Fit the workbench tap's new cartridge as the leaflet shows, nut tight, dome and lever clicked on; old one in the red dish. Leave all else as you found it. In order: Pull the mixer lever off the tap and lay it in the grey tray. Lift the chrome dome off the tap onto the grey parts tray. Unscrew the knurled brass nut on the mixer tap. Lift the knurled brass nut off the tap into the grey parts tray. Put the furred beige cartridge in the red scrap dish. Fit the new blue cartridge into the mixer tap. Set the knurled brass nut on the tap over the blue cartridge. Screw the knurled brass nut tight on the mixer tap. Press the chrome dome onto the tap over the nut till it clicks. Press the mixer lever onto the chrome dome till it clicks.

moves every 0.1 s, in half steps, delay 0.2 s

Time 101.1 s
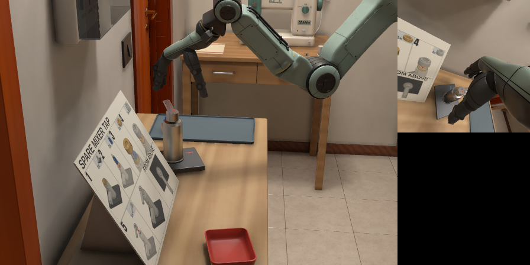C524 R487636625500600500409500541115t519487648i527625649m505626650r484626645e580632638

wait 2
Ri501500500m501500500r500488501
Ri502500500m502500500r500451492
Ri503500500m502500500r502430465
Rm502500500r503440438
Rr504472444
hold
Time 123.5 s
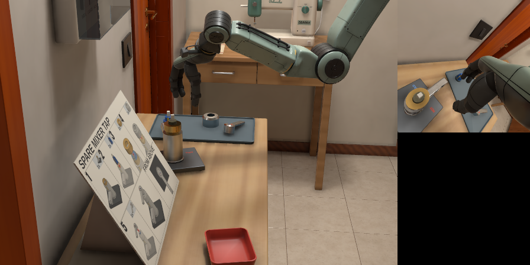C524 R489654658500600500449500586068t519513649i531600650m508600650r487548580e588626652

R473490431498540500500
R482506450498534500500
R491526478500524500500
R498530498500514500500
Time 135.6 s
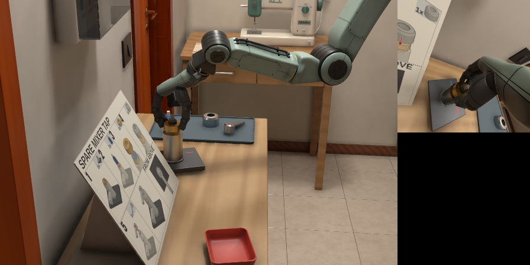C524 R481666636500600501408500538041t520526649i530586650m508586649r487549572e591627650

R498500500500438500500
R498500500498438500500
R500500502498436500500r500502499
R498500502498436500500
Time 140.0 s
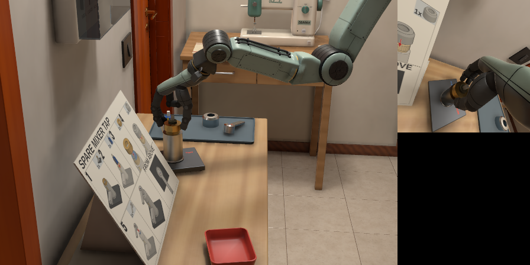C524 R481666637499600499413500550050t520521649i531591650m508590650r487548579e591628651

R500500500502576498500
R500500498502574498500
R500500498501574496500
R500498500501564496500
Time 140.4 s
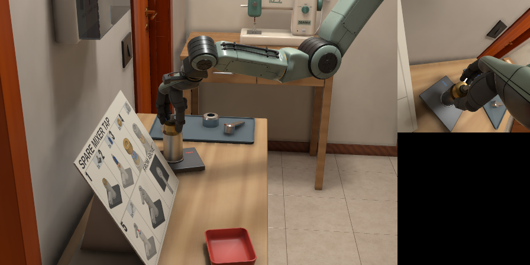C524 R481666637499600499454500589050t520521649i531591650m508590650r487548579e581620643

R500496502502548498500
R502498502502528498500
R502498500500510498500
hold
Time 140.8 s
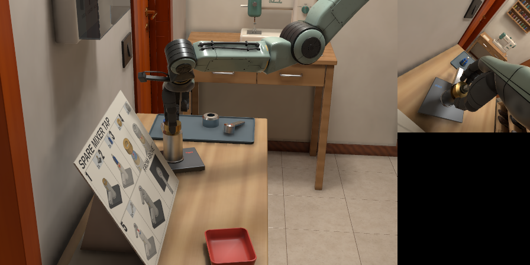C524 R481666637499600500493500600050t520521649i531591650m508590650r487548579e568608637

hold
Rt500501500i500499500
Rt500504500i500496500m500497500
R500500500500498500500t500505500i500495500m500496500
R500500500500494500500t500505500i500495500m500496500
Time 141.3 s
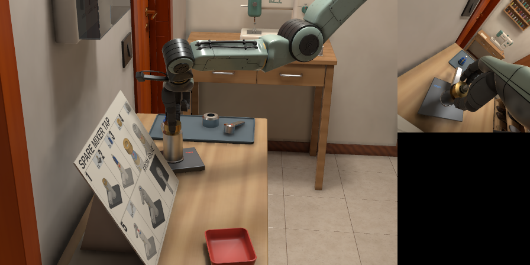C524 R481666637500600500497500600050t520522649i531591650m508590650r487548579e567606637

R502500500500490500500t500501500i500499500m501500500
R502500500500470500500t500506498i500498499m500498499r500500499
R500500500500446500500t500512498i499495499m500496499r500500497
R502500502500436500500t500515497i499493498m500494498r500500496
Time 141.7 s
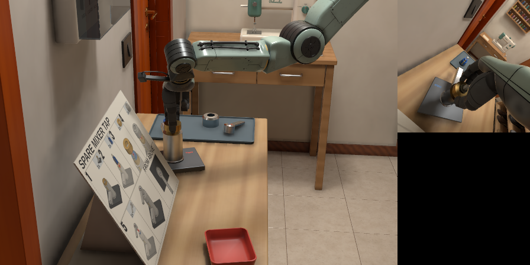C524 R481666636500600500490500599044t520524649i531587650m508588650r487548579e568608637

R502498502500430500500
R500500502500426502500t500515497i500492499m500493498r500500497
R500500502500424502500t499515497r500500497
R500498502500426502500r500500497
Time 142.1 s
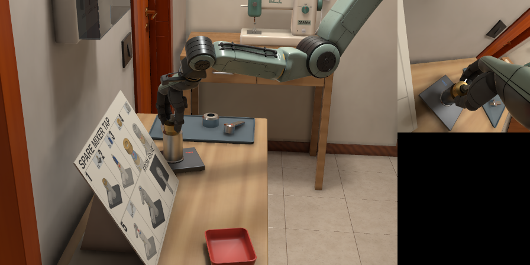C524 R481666636501600500443500582041t521526648i530586649m508587649r487548575e580619643

R500500502498428502500r500501497
R500500502498430500500r500501497
R500500502500434500500
R500500502500436502500t500515497r500501497
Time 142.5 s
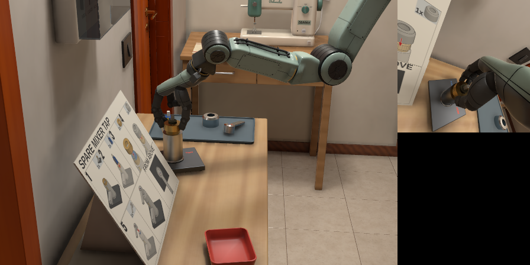C524 R481666636500600500408500538041t520526649i531585650m508586649r487549571e591627650

R500500502498436502500
R500500502498438500500
R498500502498438500500r500502499
R498500502498436500500
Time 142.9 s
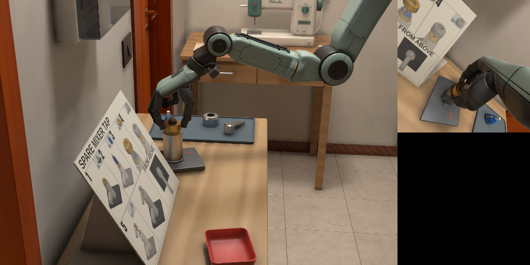C524 R481666636500600501401500490041t520526649i531585650m508586649r487550568e593629656

R498500502498436500500
R498500502498434500500
R498500502498432500500
R498500500498432498500
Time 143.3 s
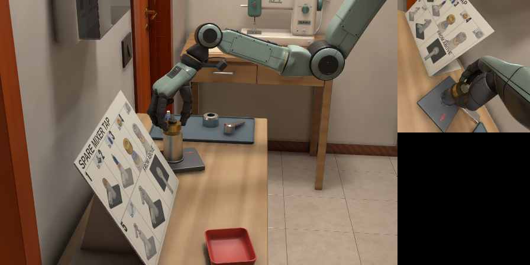C524 R481666636500600501414500450041t520526649i531585650m508586649r487552567e589627661

R498500500500428498500
R498500500500426500500
R498500500498430498500
R498500500498440498500
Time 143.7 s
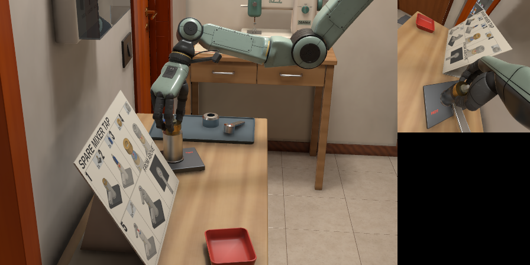C524 R481666637499600501458500409041t520526649i531585650m508586649r487552567e577620665

R498500500498446498500
R498500500500446498500
R498500498500450500500
R498500498500460500500
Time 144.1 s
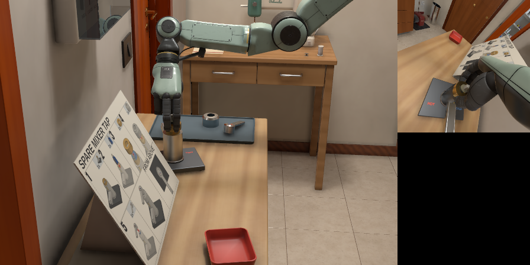C524 R481666637500600500502500400041t520526649i531585650m508586649r487552567e563607666

R498500498500474498500
hold
hold
R500500498
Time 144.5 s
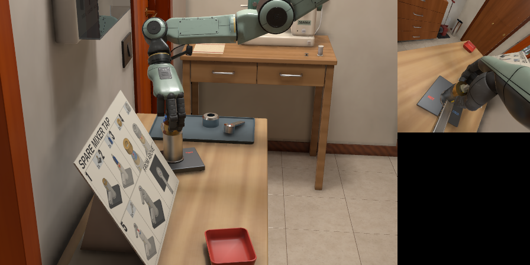C524 R481666637500600500528500404041t520526649i531585650m508586649r487552567e552595665

hold
Rt500514497m500495499
R498500498500504500500t500506499i499497500m500498500
R500498498500510500500t500499500i500501500m500501500
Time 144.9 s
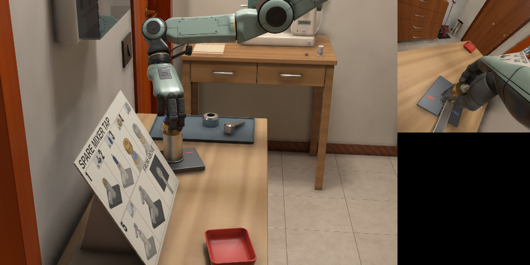C524 R481666637500600500528500404041t520526649i531585650m508586649r487552567e552594665

R500498498500512500500
R498498500500512500500i500501500
R500500500500524500500t501500500i500501500m500501500
R500500500500542500500t500499500i500502500m500502500
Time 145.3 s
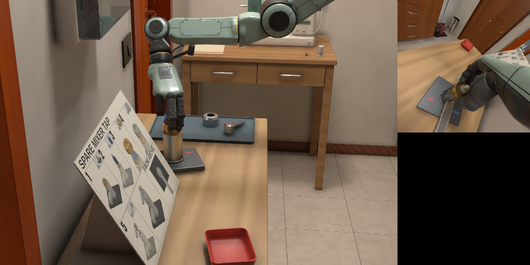C524 R481666637500600500521500402044t520524649i531586650m508587649r487552567e554597665

R502500500500552500500t500497500i500504500m500503500
R502500500500554500500i500503500m500501500
R502502500500562500500r500500501
R500502500500570500500m500501500r500498505
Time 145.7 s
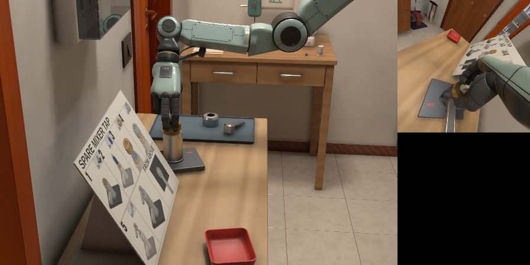C524 R481665637500600500494500400047t520522649i531589650m508589649r487552567e563608666

R500500498500574502500t500501500r500497508
R500500498500572502500i499500500r500497508
R502500500502568500500m500501501r500499506
R500500500502566500500r500500504
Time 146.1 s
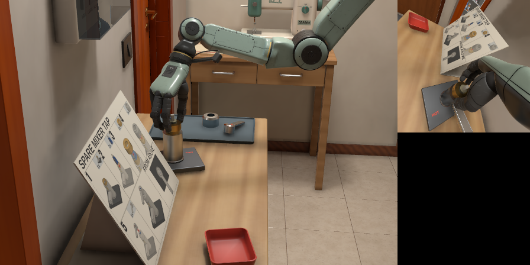C524 R481665636500600499439500421050t520521649i531590650m508590649r487549574e578621664

R498502500502566502500r500500503
R500502500502564502500
R500500500500562500500
R500500498500564500500
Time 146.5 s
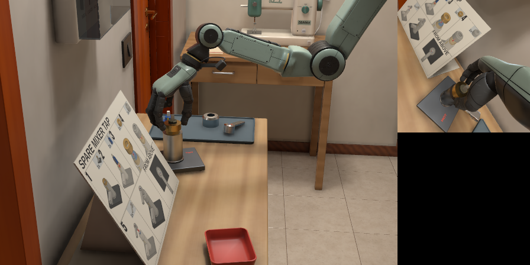C524 R481666637500600499408500461050t520522649i530591650m508591650r487549579e589627661

R500502498502564500500
R500502500502562500500
R500502500502564498500
R500502498502566498500
